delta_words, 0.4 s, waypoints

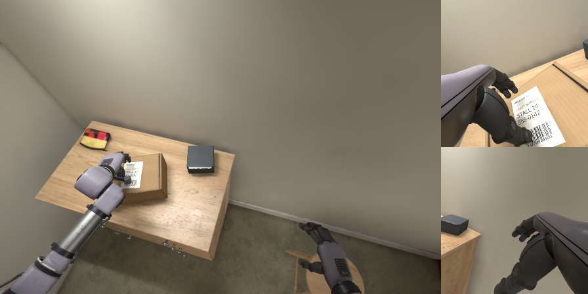R 247 692 84, -30 84 45, 15 -42 89, 88, tips 15 -4 125, 25 98 125, 5 99 126, -15 98 122, -38 93 108. L -367 756 356, -2 99 10, 15 10 -98, 68, tips 15 -5 125, 24 -88 125, 5 -88 125, -11 -40 66, -27 -38 59. Base. Camera 1764, 0 85 52, 100 0 0

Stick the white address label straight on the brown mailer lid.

R right 0 tipaway 0 open 1t500500500i500500500m500500500r500500500l499503498 L left 4 up 36 near 67 tipaway 16 ccw 1 tipleft 3 open 21t500510500i501489500m500490500r500500500l500500500 B500500500
